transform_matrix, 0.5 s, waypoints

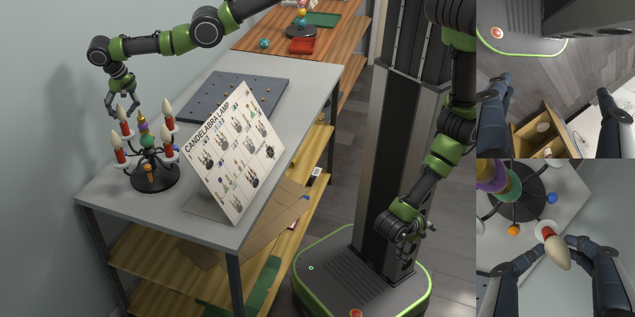R 650 -581 1015, 26 -6 -96, 94 -21 27, 27, tips 0 -23 145, 12 21 146, -12 20 146. L 20 222 665, -39 0 -92, -92 0 39, 126, tips 0 75 145, 12 -74 147, -12 -74 147. Base. Camera 943 753 1810, -38 -69 -62, -84 53 -7
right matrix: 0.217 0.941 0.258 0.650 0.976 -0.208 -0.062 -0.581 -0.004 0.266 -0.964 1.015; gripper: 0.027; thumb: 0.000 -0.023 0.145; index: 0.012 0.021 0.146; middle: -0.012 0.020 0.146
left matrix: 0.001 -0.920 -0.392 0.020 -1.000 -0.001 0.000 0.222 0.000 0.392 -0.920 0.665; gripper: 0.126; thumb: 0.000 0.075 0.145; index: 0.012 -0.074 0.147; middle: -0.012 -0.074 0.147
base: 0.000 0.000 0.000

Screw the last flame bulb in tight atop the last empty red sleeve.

right matrix: 0.959 0.272 0.072 0.652 0.282 -0.926 -0.250 -0.578 -0.001 0.261 -0.965 1.015; gripper: 0.012; thumb: 0.000 -0.009 0.140; index: 0.012 0.010 0.143; middle: -0.012 0.011 0.143
left matrix: 0.001 -0.920 -0.391 0.020 -1.000 -0.001 0.000 0.221 0.000 0.391 -0.920 0.665
base: 0.000 -0.001 0.000
